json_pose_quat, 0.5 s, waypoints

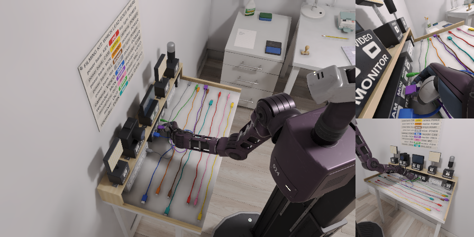R 296 -595 827, 61 -60 -51, -77 -59 -23, 4, tips 3 29 103, 14 52 106, 6 38 52, -9 36 46, -19 35 42. Base. Camera 555 289 2048, -22 -58 -78, -93 36 0
{"arm": {"position": [0.296, -0.595, 0.827], "rotation": [0.124, 0.754, -0.434, 0.478], "gripper": 0.004, "thumb": [0.003, 0.029, 0.103], "index": [0.014, 0.052, 0.106], "middle": [0.006, 0.038, 0.052], "ring": [-0.009, 0.036, 0.046], "little": [-0.019, 0.035, 0.042]}, "base": [0.000, 0.000, 0.000]}

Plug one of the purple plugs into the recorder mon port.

{"arm": {"position": [0.302, -0.596, 0.829], "rotation": [0.134, 0.708, -0.430, 0.544], "gripper": 0.000, "thumb": [0.016, 0.060, 0.088], "index": [0.020, 0.017, 0.086], "middle": [0.005, 0.037, 0.053], "little": [-0.018, 0.035, 0.042]}}
